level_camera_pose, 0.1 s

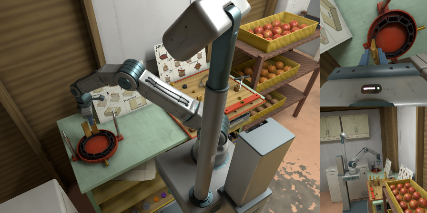R -409 865 858, 1 100 0, 26 0 -97, 26. Base. Camera 1005, -3 67 74, 100 5 0
R398716465501600500526500403026 B500500500

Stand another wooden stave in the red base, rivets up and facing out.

R398715465
